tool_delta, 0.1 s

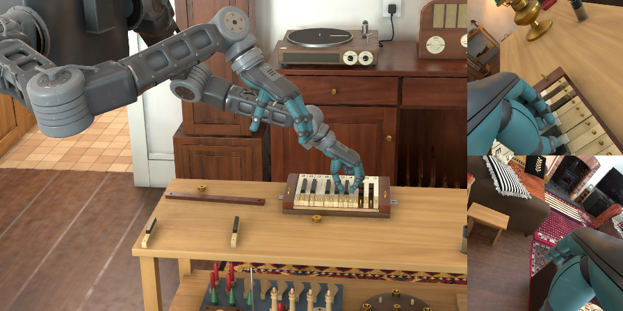R 71 553 1426, 0 100 0, 86 0 -50, 96, tips 15 -12 123, 21 106 124, 4 106 125, -13 107 122. L 285 958 2005, 3 100 2, -98 2 19, 16, tips 15 -32 124, 24 -63 125, 7 -63 125, -10 -40 65. Base. Camera 1019, -2 39 92, 100 4 0

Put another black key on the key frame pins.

R500500500 L501503491500500500504t499505501i500499500m499499500r500500500 B500500500
